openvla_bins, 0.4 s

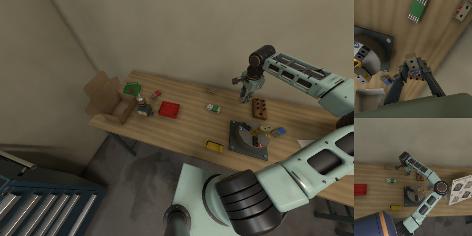R 407 -118 714, 24 45 86, -27 -82 51, 30. Base. Camera 1516, 0 -55 -84

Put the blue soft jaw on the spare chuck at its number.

126 148 96 121 160 175 0 128 128 128
